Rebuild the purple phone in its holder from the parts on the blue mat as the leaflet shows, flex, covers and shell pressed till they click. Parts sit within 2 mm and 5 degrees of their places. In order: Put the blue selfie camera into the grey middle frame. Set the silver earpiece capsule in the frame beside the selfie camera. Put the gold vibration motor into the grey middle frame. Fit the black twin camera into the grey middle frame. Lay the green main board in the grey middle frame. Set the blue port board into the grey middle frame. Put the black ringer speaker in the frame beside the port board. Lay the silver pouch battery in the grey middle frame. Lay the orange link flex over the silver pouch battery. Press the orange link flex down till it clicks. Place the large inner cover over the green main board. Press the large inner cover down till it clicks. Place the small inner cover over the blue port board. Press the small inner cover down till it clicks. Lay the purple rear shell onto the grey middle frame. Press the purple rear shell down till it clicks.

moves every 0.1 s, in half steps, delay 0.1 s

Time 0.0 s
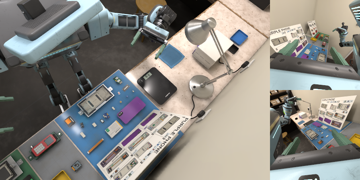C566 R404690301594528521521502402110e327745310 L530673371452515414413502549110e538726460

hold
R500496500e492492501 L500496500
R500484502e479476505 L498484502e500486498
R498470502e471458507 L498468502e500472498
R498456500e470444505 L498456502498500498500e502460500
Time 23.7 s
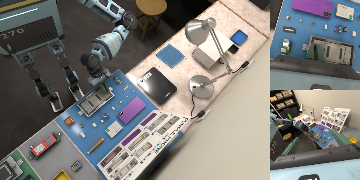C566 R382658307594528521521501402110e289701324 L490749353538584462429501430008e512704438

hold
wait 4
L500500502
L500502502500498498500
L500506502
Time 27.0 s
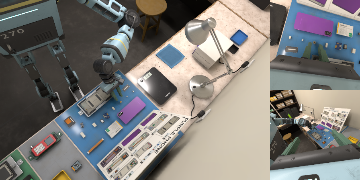C566 R382658307594528521521501402110e289702324 L506746343539583461429500429024e515699436

L502500500
hold
L500500500
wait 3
L503508495500500498494
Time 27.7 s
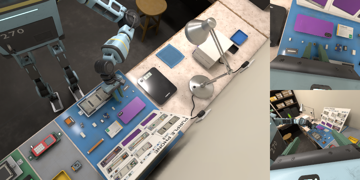C566 R382658307594528521521502402110e289702324 L507746343539583461429500429024e515698436

L509516491
L510520488500500500500
L510520488
L509520491
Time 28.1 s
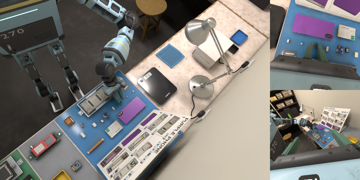C566 R382658307594528521521502402110e289702324 L509749341540583461429501429018e514700435

L507520493
L504516497
L500508500
L500504500
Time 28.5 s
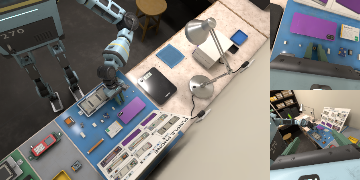C566 R382658307594528521521502402110e289702324 L510753339540583461429501429018e513701434

hold
hold
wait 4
L500500500500500500497
L500500500500500500496
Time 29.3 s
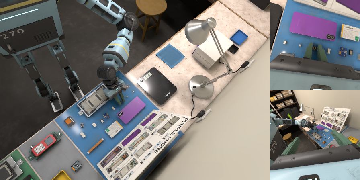C566 R382658307594528521521501402110e289702324 L510753339540583461429501429018e513701434

L500500500500500500497
hold
L500500500500500500497
hold
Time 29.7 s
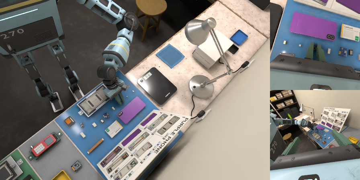C566 R382658307594528521521501402110e289702324 L510753339540583461429501429009e513701434

hold
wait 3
L500488500
L494476501
L474470504
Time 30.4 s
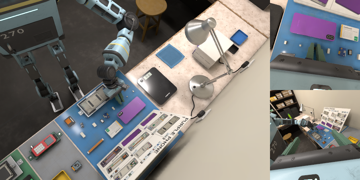C566 R382658307594528521521502402110e289702324 L510752339540583461429501429009e513701434

L453470508
L433480511e492506485
L419494515e487514480
L427502514
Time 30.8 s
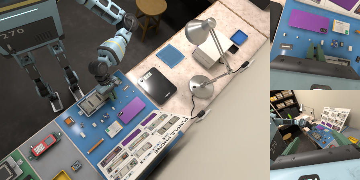C566 R382658307594528521521501402110e289702324 L498746341540583461429500429009e513701432

L443510511
L468510505
L488514502502500500500
L498510500
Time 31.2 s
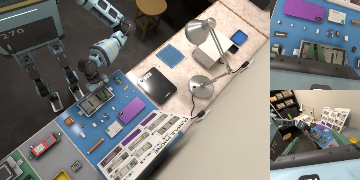C566 R382658307594528521521501402110e289702324 L488748343540583461429501429009e509706429

L500504500
hold
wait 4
L500504500
L500506500
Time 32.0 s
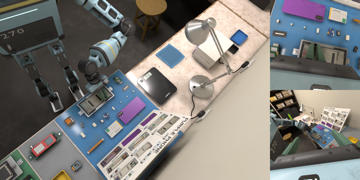C566 R382658307594528521521501402110e289702324 L488749343540583461429501429009e509706429

L498506500498500500500
L500504500
hold
hold
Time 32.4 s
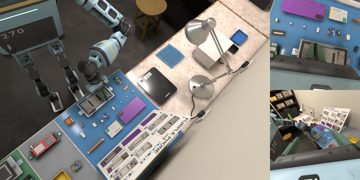C566 R382658307594528521521502402110e289702324 L488750343540583461429500429009e509706430

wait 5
L500500500500500500505
hold
hold
hold
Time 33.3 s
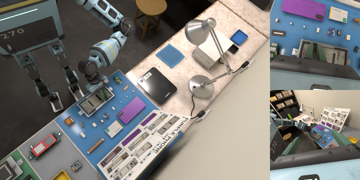C566 R382658307594528521521501402110e289702324 L488750343540583461429500429014e509706430

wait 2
L497492496
L492484491500502500500
L478484475500508500500
L463490459500514498500
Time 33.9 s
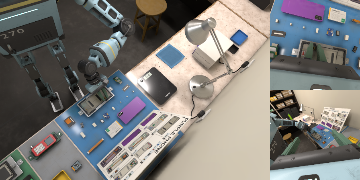C566 R382658307594528521521501402110e289702324 L487748343540583460429500430014e509706429

L451496445500518498500
L443498434498520498500
L440500431498520500500
L438500431498520500514
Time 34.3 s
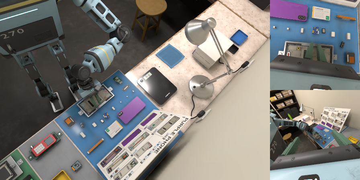C566 R382658307594528521521502402110e289702324 L477747331535582455420501439014e504708418

L441498435498520498500e468496442
L445498438498520498500
L453498447498518500500
L463502461498512500500
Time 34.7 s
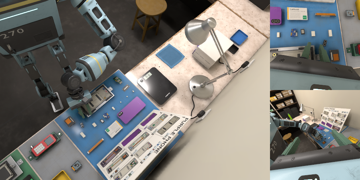C566 R382658307594528521521501402110e289701324 L464747316528581449412501452028e496708405

L478500475500508500500
L488500486500506500500
L493500493e503492493
Le507488495
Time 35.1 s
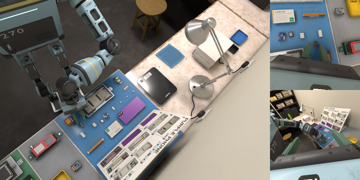C566 R382658307594528521521502402110e289701324 L458747310524581447409501459028e493707400

hold
hold
hold
hold
hold
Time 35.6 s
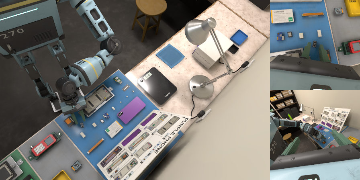C566 R382658307594528521521501402110e289701324 L458747309524581447409500459028e494706399

L503506495500500500494
L504514489
L504520487
L504522487
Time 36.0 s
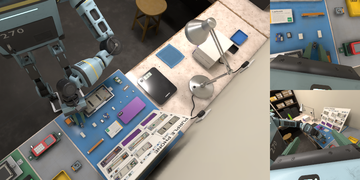C566 R382658307594528521521501402110e289701324 L459749308524581447409500459022e493706399

L504520489
L503518493
L501514496
L500510498
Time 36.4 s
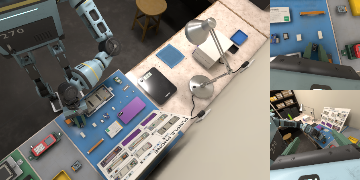C566 R382658307594528521521501402110e289701324 L460754306524581447409500459022e491707398

hold
L500502500
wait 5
L500500500500500500490
hold
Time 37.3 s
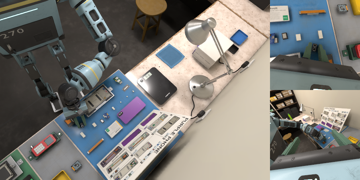C566 R382658307594528521521501402110e289701324 L459754306524581447409500459022e491708398

hold
hold
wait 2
L500486502
L503472506500504500500
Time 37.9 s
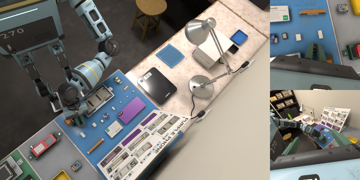C566 R382658307594528521521501402110e289701324 L459754306524581447409500459014e491708398

L515464520500518500500
L531466540500532500500
L541474556500546500500
L547490567500556500500
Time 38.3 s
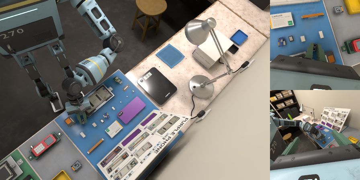C566 R382658306594528521521502402110e289702324 L464747312514581443403500476014e504702408

L552498571500558502500
L552500571500558502500
L552500571500560500500
L550500571500558500500e544428572
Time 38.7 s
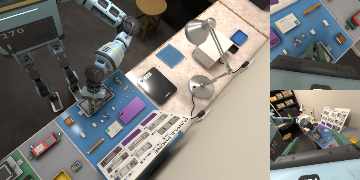C566 R382658307594528521521501402110e289702324 L475746327489581443402500520014e518691429

L549500567500554500500e534434559
L546498559500548500500
L541500552500544502500
L538500547500540500500
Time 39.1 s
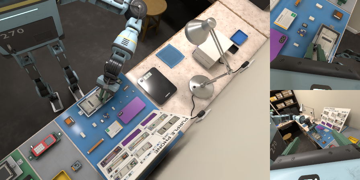C566 R382658307594528521521502402110e289702324 L484746340469581451415500553014e522681439

L526506534500528500500
L513512518500514500500
L503512506500506500500
L500508502
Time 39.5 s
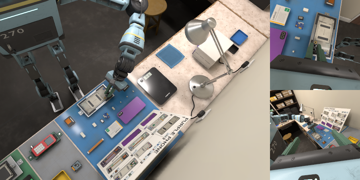C566 R382658307594528521521501402110e289702324 L489747348459581458429500570014e523680444

hold
hold
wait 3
L498502498502502500500
L496504499502504500500
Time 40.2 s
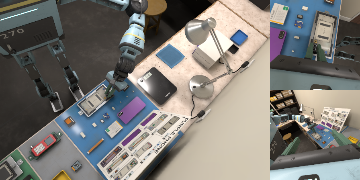C566 R382658307594528521521501402110e289702324 L489748348459581458429500571014e523680444

L498508498
L500508500
L500506500
L500504500
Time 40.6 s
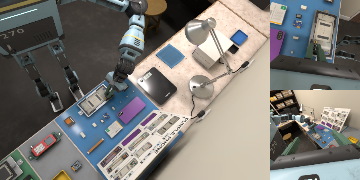C566 R382658307594528521521502402110e289702324 L489750348458581460431499572014e523681443

hold
hold
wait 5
L502500500500500500505
hold
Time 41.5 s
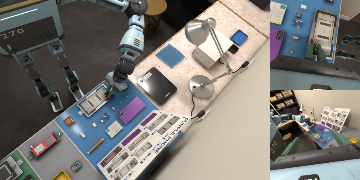C566 R382658307594528521521501402110e289702324 L489750348458581460430499572014e522681443

hold
hold
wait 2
L500492502500496500500
L501484506500490500500
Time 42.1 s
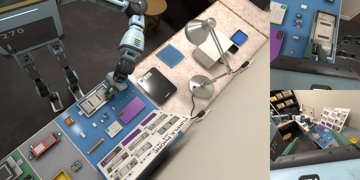C566 R382658307594528521521502402110e289702324 L489750348458581460430499572019e522681443

L504484514500478500500
L506490523500466500500
L509494531500456500500
L511494533502448500519
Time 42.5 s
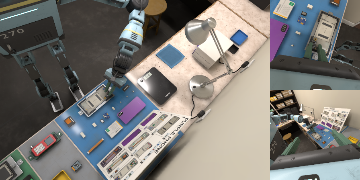C566 R382658307594528521521501402110e289702324 L490747351468582452417500556019e523678449

L512496535502446502500
L512500535502446502500
L514502534502446502500
L514502534502444502500
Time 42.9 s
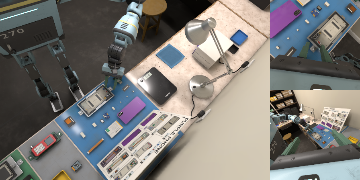C566 R382658307594528521521501402110e289702324 L493747359489583445402499518038e522676458

L514500536502444500500
L514500536502446500500
L514502536502446502500e497504505
L514502536502444502500
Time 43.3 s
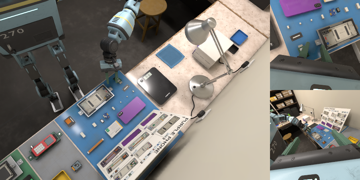C566 R382658307594528521521501402110e289701324 L497747368516583447404499470038e521677464

L514500534502444502500
L512502535502448502500
L511502529502458500500
L510500523502466500500
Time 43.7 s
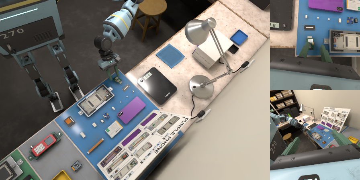C566 R382658307594528521521502402110e289701324 L499747375532584456421499439038e520680463

L506500515502476500500
L502502510500486500500
hold
L500500502
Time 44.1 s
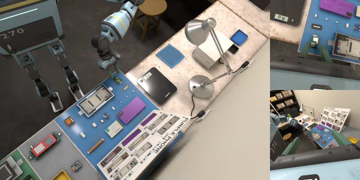C566 R382658307594528521521502402110e289701324 L500747378539584462431499427038e520682462

L500500500502500500500
L500500500
hold
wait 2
L505508495500498500500
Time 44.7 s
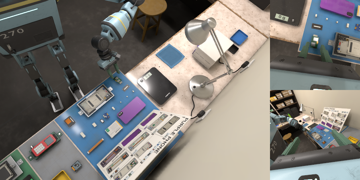C566 R382658307594528521521501402110e289701324 L500747378539584463431500427038e520682462

L511514492
L513518490
L514520488502498498500
L513520490
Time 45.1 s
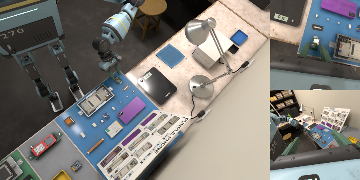C566 R382658307594528521521502402110e289701324 L502749377539584463432500427038e520683461

L509518492
L503514495
L502508498
L502504500
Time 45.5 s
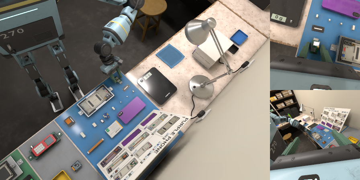C566 R382658307594528521521502402110e289701324 L504753375540584464433501426038e519686459

L500502500
hold
hold
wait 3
L500500500500500500491
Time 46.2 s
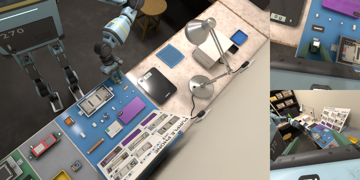C566 R382658307594528521521501402110e289701324 L504754375540584464433501426038e519686459

hold
hold
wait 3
L500488500
L498476498
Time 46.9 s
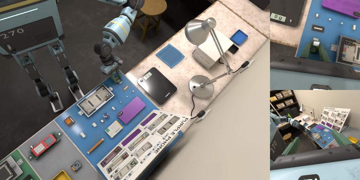C566 R382658307594528521521501402110e289701324 L504754375540584464433501426030e519686459

L486466486505500503500e507492479
L471462468508502509500
L455474448512504512500
L441490435515506516500
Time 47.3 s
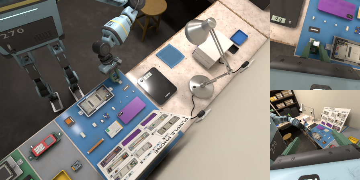C566 R382658307594528521521501402110e289701324 L501747371537586466432501427030e520685455

L436498431515506518500
L441502435517506516500
L451510445514504512500e483520420
L463516461510504511500
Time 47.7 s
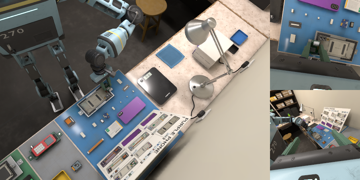C566 R382658307594528521521502402110e289701324 L488746357525594476429501430030e517693435

L480518479
L495516493
hold
L500504500
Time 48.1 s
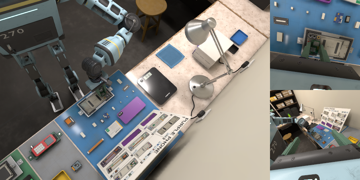C566 R382658307594528521521501402110e289701324 L483750351520596480428501431030e515695427

hold
hold
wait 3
L502502500500498500500
L504502499
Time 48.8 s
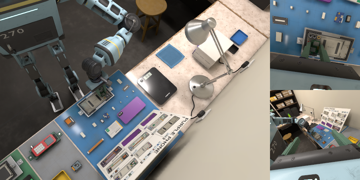C566 R382658307594528521521501402110e289702324 L483750351520596479428500431030e515695427

L502502500500498498500
L502502502
hold
L500502500
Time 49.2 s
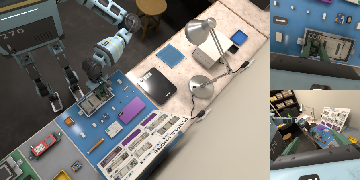C566 R382658307594528521521502402110e289702324 L483751351521596480429501430030e515696427

hold
hold
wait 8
L498500498
hold
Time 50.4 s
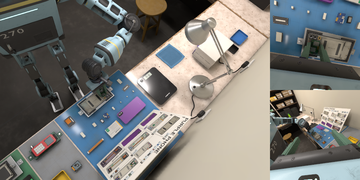C566 R382658307594528521521501402110e289702324 L483751351521596480429501430030e515696427

L500500500
hold
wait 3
L500500500500500500504
hold
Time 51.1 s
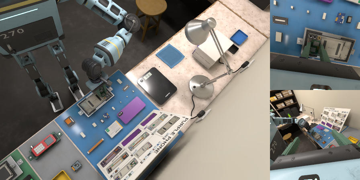C566 R382658307594528521521501402110e289702324 L483751351521596480429501430030e515696427

hold
hold
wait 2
L500492498500502500500
L501484494498508498500
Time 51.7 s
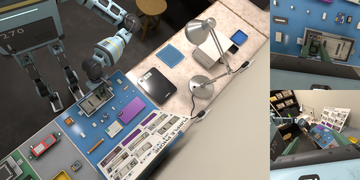C566 R382658307594528521521501402110e289702324 L483751351521596480428501430034e515696427

L504484487495520495500
L507490481491530493500
L508494474489540492500
L509494470486548490509
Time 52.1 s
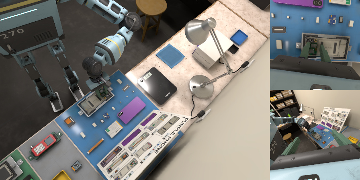C566 R382658307594528521521501402110e289702324 L484748348520594471417501444034e516694428

L509496468485550492500
L509496468483550493500
L509496468481550495500e512478524
L509498470481550497500
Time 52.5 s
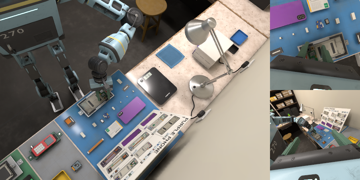C566 R382658307594528521521501402110e289701324 L486747340509587452401502484043e519689433

L509498470482550499500
L509500470484550501500
L511498470482550503500
L510498472482550503500
